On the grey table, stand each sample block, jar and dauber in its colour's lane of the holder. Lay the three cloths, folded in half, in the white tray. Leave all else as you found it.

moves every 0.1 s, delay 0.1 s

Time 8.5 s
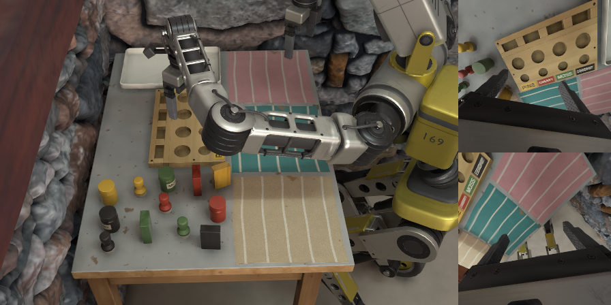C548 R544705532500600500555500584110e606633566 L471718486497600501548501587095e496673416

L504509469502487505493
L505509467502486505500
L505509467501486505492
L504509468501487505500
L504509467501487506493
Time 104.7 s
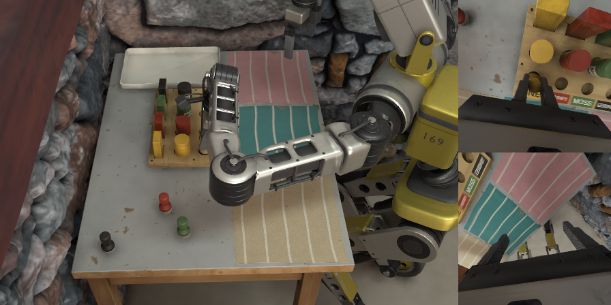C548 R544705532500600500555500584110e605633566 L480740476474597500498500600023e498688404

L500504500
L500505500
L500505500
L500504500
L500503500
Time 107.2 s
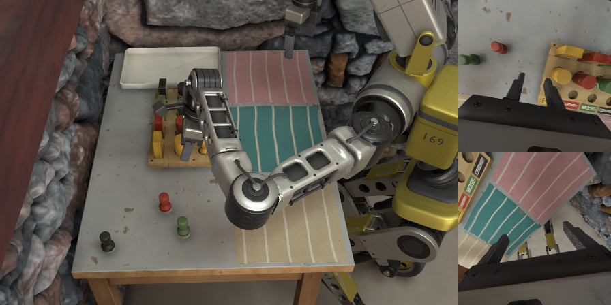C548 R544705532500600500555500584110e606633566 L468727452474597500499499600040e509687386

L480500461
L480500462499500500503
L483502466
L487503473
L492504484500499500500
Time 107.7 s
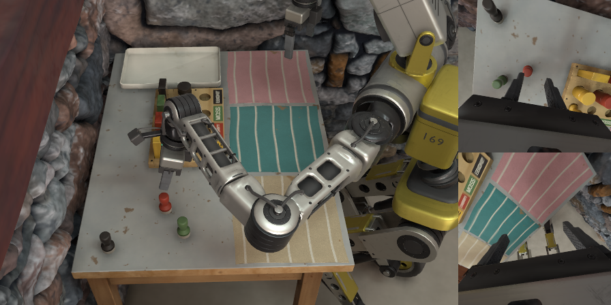C548 R544705532500600500555500584110e606633566 L458727433474597500499500600043e516689378

L496506493
L499505498
L500502500
hold
hold
L500503500
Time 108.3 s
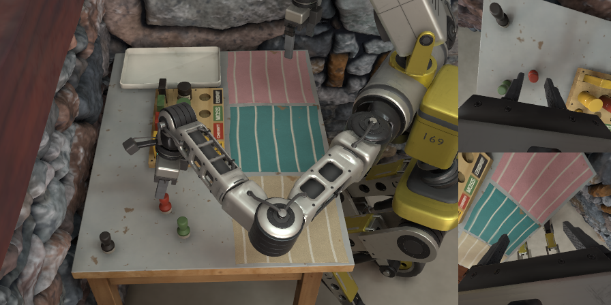C548 R544705532500600500555500584110e606633566 L457729431474597500498500600043e517690377

L500507500
L500512500
L500516500
L500518500
L500518500500500500497
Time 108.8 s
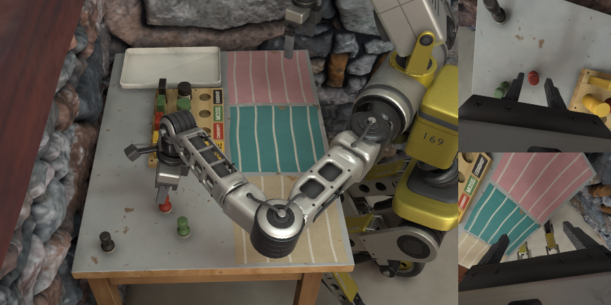C548 R544705532500600500555500584110e606633566 L457736431474597500498500600043e518691377

L500519500
L500518500
L500513500
L500507500
L500503500
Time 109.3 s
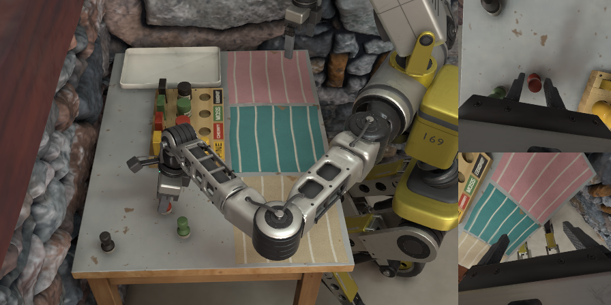C548 R544705532500600500555500584110e606633566 L457744431474597500498500600040e518691376

hold
hold
L500500500500500500470
hold
hold
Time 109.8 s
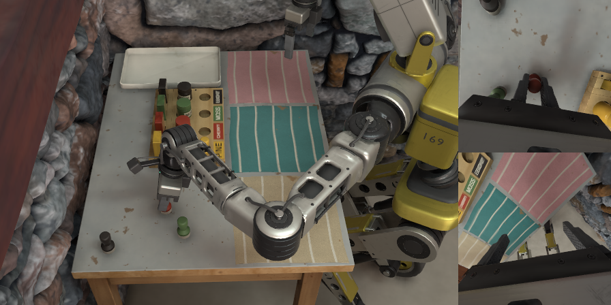C548 R544705532500600500555500584110e606633566 L457744431474597500498500600023e518691376

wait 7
L500496500
L500489500
L500479500
L500471501
L501464502
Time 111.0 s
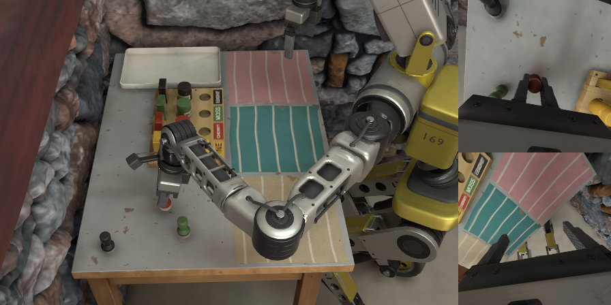C548 R544705532500600500555500584110e606633566 L457738431474597500498500600023e517691377

L502462506
L507474519
L512489533e486492516
L513497540e483490519
L514498541
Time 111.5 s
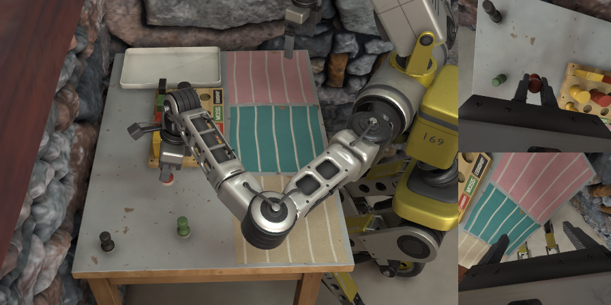C548 R544705532500600500555500584110e605633566 L461724442474597499498500600023e511687383

L515500541
L515500541
L514500541
L514500540
L515500540
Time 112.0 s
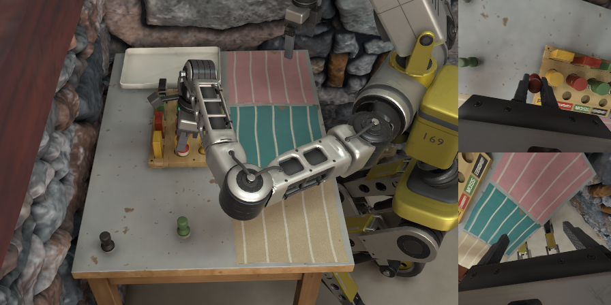C548 R544705532500600500555500584110e605633566 L469724464474597499498500600023e501684398

L515500541
L514500541e488491534
L514501540e490491535
L513506536
L511515530
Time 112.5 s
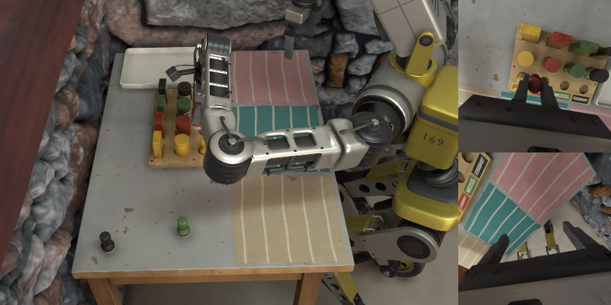C548 R544705532500600500555500584110e606633566 L477724487474597499498500600023e495681417

L506524517
L501528506
L500522500
L500513499
L500506500
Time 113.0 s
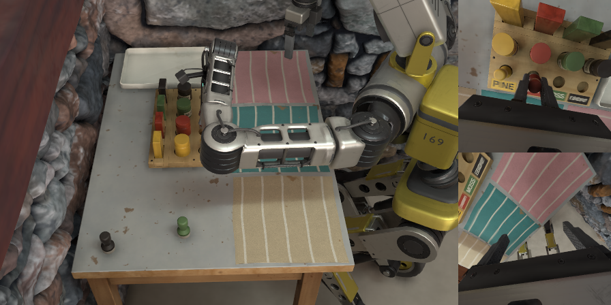C548 R544705532500600500555500584110e606633566 L479736493474597499498500600023e493686421

L500503500
hold
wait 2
L501501500
L501503500
L500504500
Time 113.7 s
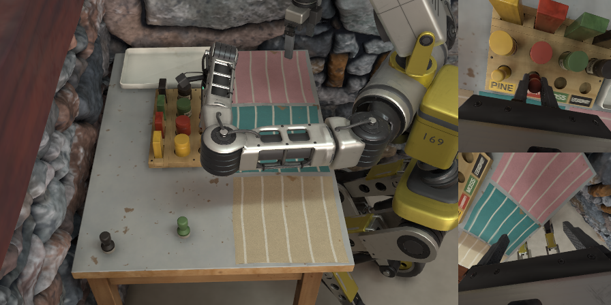C548 R544705532500600500555500584110e606633566 L479738493474597500498500600023e493687421

L500503500
L500502500
L500503500
L500503500
L500503500
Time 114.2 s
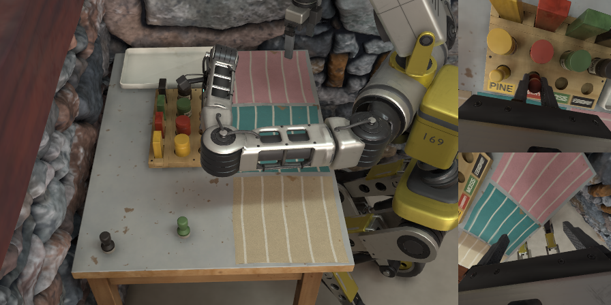C548 R544705532500600500555500584110e606633566 L479739493474597499498500600023e493687421

L500504500
L500505500
L500505500
L500504500
L500504500
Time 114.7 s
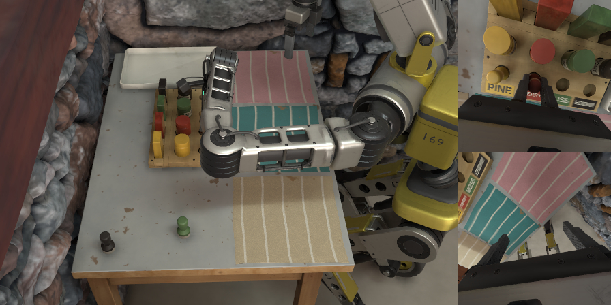C548 R544705532500600500555500584110e606633566 L479742493474597500498500600023e493689421

L500504500
L500503500
L500503500
hold
hold
L500502500500500500510
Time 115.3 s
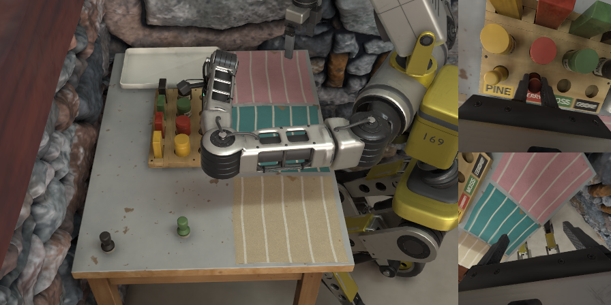C548 R544705532500600500555500584110e606633566 L479743493474597500498500600023e493689421

L500501500
L500500500
L500498500
L500495500
L500491500
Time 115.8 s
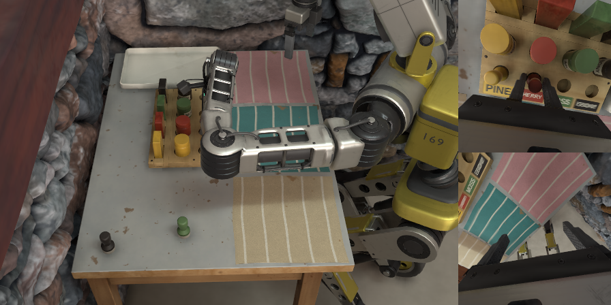C548 R544705532500600500555500584110e606633566 L479742493474597500498500600033e493689421

L500482500
L500474499
L499469493e502485495
L498469485e504485487
L497480473e507492473
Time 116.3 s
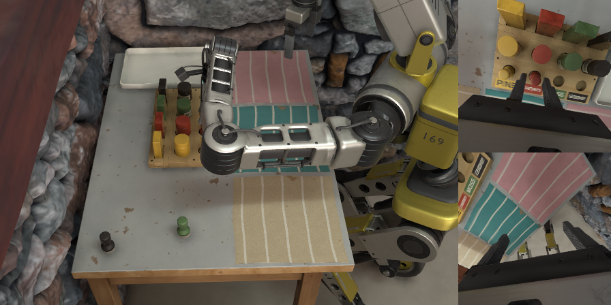C548 R544705532500600500555500584110e605633566 L479728490474597500498500600033e494683418

L495494461500500500503
L494499456
L494500456
L494501456
L494501456
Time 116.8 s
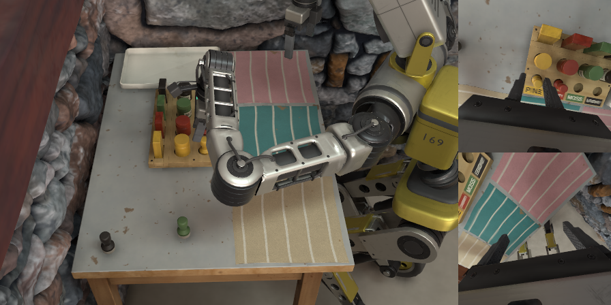C548 R544705532500600500555500584110e606633566 L476727467474597500498499600036e502685396

L494500456
L494500456499500500504
L494500456
L495500456500500500505
L495500456
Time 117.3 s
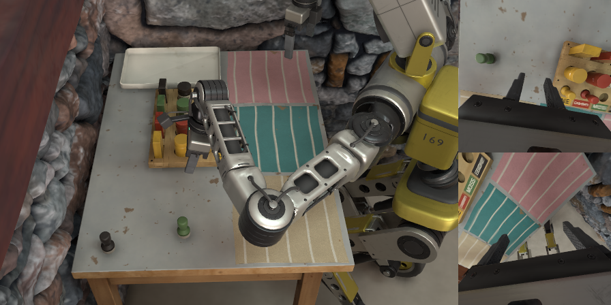C548 R544705532500600500555500584110e606633566 L473727442474597500498500600041e516689378

L494500456
L494500456
L494501457
L495502463
L496503471499500500503
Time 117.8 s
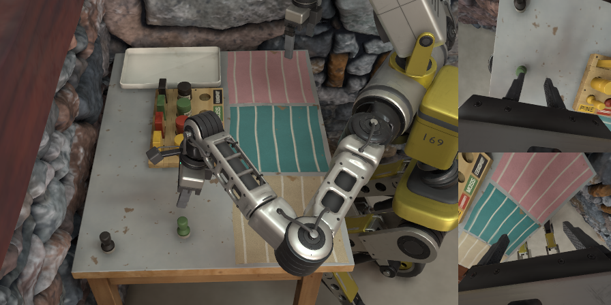C548 R544705532500600500555500584110e606633566 L470727419474597500498499600041e531692367

L498504482
L499506492
L499505498
hold
L500501500
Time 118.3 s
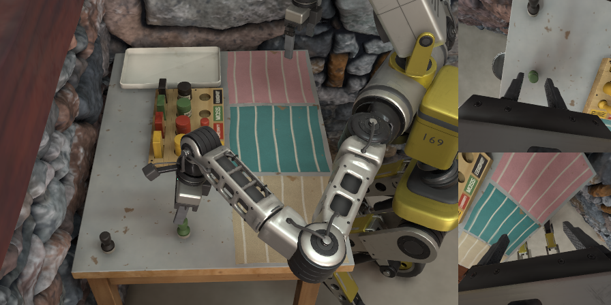C548 R544705532500600500555500584110e606633566 L469729414474597499498500600044e534693366

hold
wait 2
L500502500
L500506500
L500512500
L500516500500500500497
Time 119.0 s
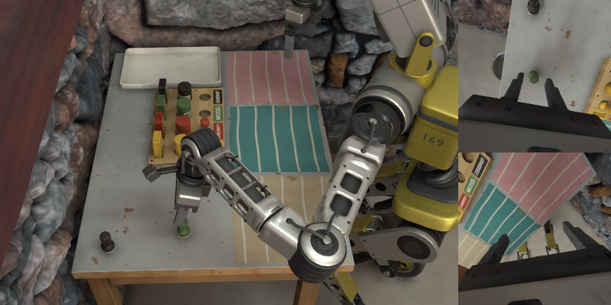C548 R544705532500600500555500584110e606633566 L469731414474597499498500600044e535693365

L500518500
L500518500
Re500499500 L500518501e501504499
L500517500
L500513500
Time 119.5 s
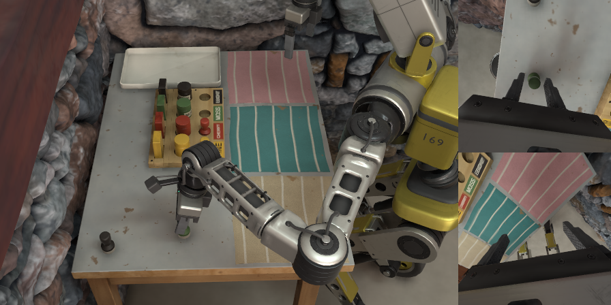C548 R544705532500600500555500584110e606633566 L469741414474597499498500600041e535694365

L500509500
hold
hold
L500500500500500500469
hold
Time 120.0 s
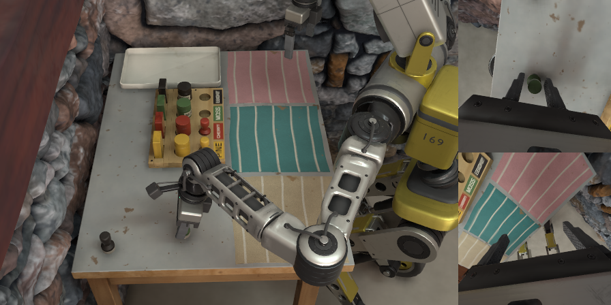C548 R544705532500600500555500584110e606633566 L469744414474597499498500600041e535693365

hold
hold
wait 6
L500495500
L500489500
L500479500
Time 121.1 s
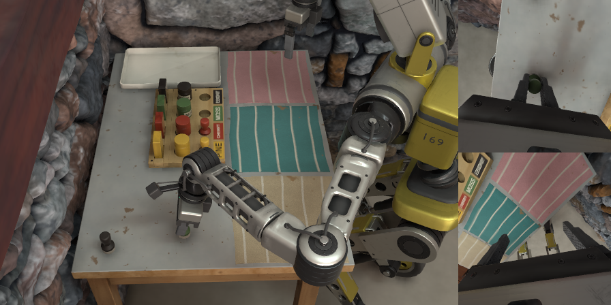C548 R544705532500600500555500584110e606633566 L469743414474597499498500600023e535693365

L500470500
L500463502
L501462508
L502475522
L503490536
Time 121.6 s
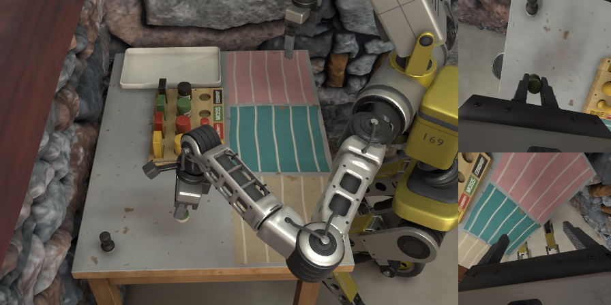C548 R544705532500600500555500584110e606633566 L469725417474596499498500600023e530692368

L504498543
L505499545
L505500544
L505500544
L504500544e474490527
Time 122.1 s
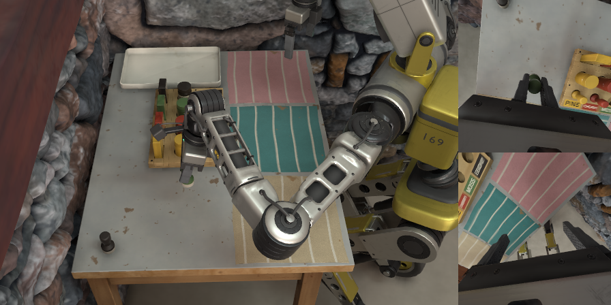C548 R544705532500600500555500584110e606633566 L472724440474597499498501600023e514689379

L504500544
L504499544501500500500
L505500544
L505500543
L505500543
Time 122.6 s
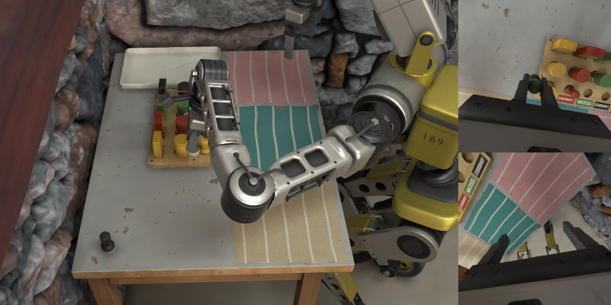C548 R544705532500600500555500584110e605633566 L474724465474597499498500600023e501685398

L504500544e484492538
L504500544
L504499544
L505500544
L505500544
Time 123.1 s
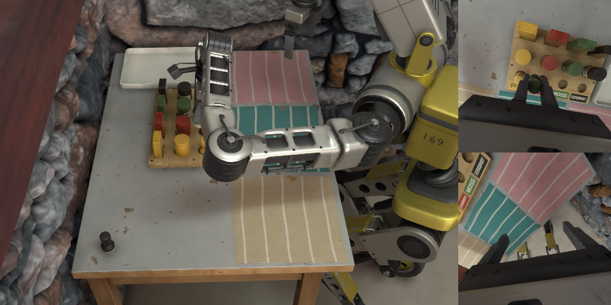C548 R544705532500600500555500584110e606633566 L477724489474597499498500600023e494681421

L504500543
L504506539e499498537
L504515533e500503531
L502524519e500507517
L500529506e499511504
